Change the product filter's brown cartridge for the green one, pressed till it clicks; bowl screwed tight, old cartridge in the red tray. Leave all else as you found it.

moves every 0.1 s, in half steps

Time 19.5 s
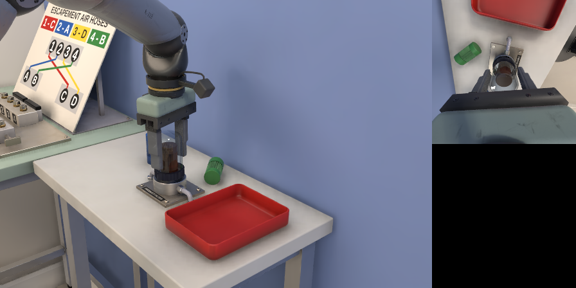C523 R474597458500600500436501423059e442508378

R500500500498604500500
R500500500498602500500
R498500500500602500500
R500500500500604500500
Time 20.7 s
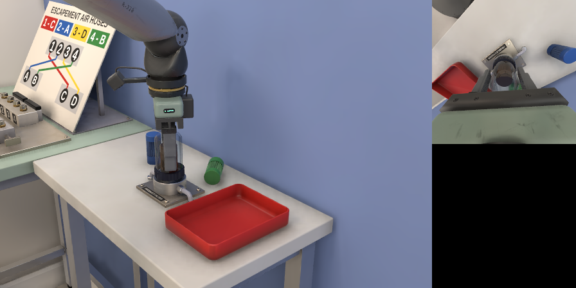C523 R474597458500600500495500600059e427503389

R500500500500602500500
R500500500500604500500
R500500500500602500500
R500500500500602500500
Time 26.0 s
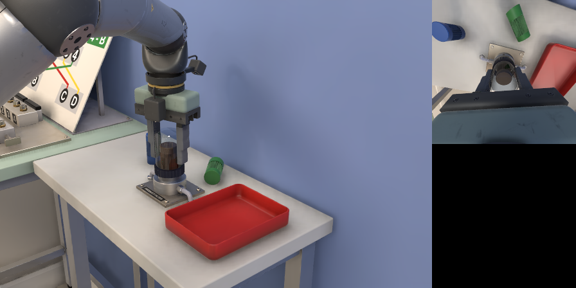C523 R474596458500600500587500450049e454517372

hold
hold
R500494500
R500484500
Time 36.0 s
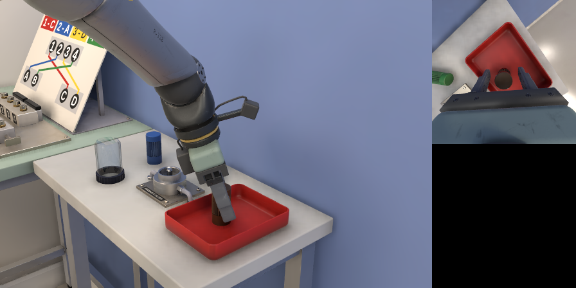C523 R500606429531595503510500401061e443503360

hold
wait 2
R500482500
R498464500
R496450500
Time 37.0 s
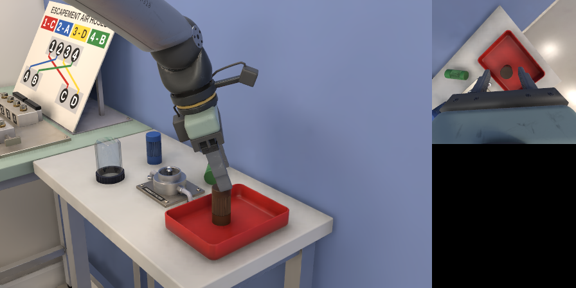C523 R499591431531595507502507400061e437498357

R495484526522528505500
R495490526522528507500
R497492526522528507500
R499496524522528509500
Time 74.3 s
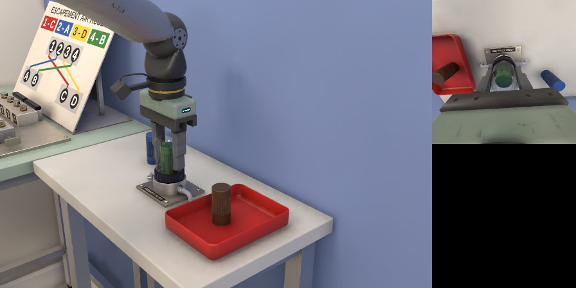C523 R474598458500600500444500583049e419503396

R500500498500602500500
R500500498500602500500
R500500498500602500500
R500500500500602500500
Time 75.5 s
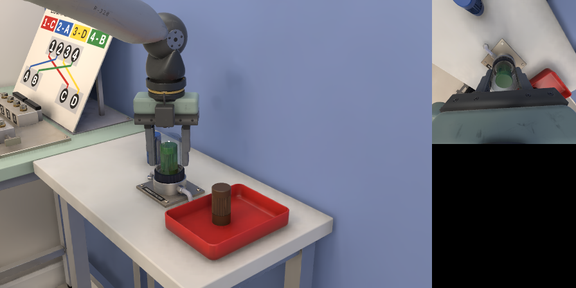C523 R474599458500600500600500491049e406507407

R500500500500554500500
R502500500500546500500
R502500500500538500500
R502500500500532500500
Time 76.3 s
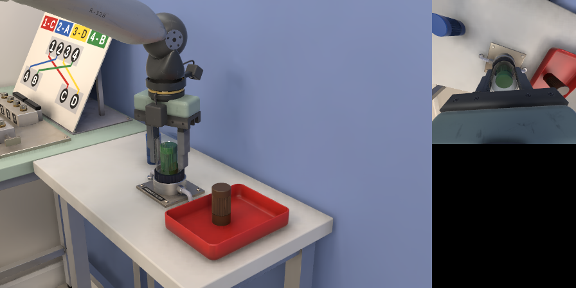C523 R474599458500600500589500454049e404508410

hold
hold
R500500500500498500540
R500500500500498500540
R500500500500498500520
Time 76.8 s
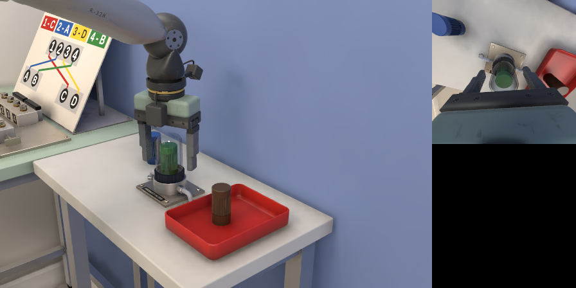C523 R474599458500600500589500455089e404508410

hold
R500496500
R500484500
R500468500
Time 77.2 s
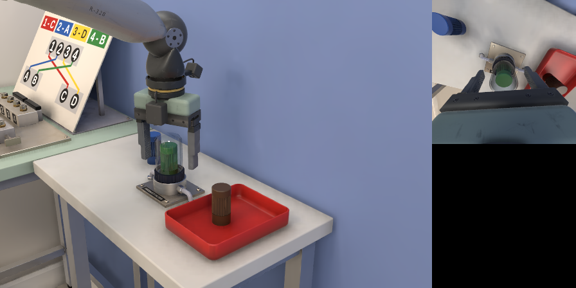C523 R474597458500600500590500455089e404507409

R500452500
R500440500500498500500
R498428498504496498500
R496424496508492494500
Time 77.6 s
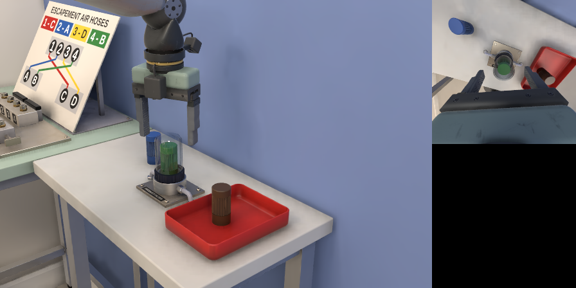C523 R474584458501600502590500457089e402503405

R489432486513486487500
R481444477517482483500
R475454467517480481500
R472466465517480481500
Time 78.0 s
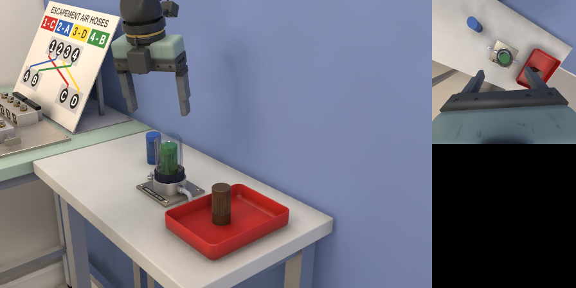C523 R470571453512598514595493468089e395492389

R470474465515484483500
R470478465511488485500
R477486471508490490500
R483492479504494494500
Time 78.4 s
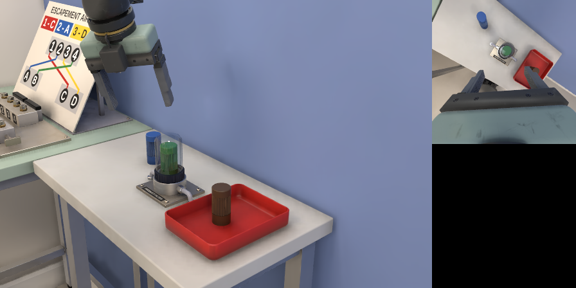C523 R464566446521594525596485478089e390484370

R492496490502498498500
hold
hold
hold
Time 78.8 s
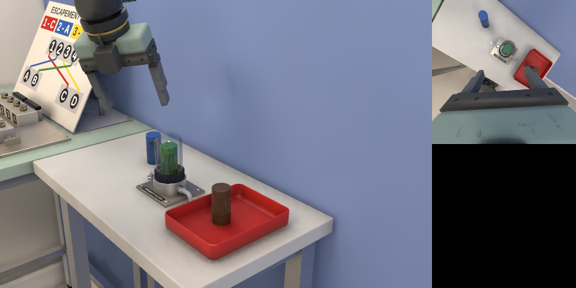C523 R463566444521594527596484478089e390484367

hold
hold
hold
hold
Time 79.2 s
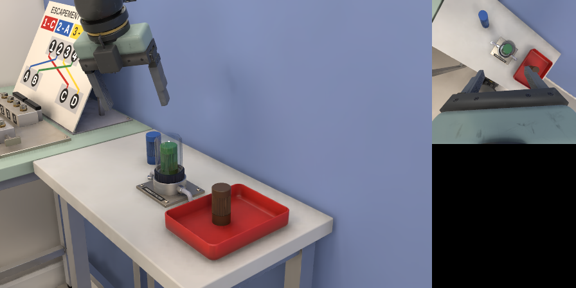C523 R463566444521594526596484478089e390484367

hold
hold
hold
hold
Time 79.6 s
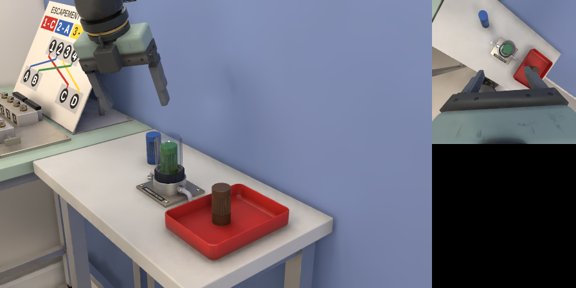C523 R463566444521594526596484478089e390484367

done
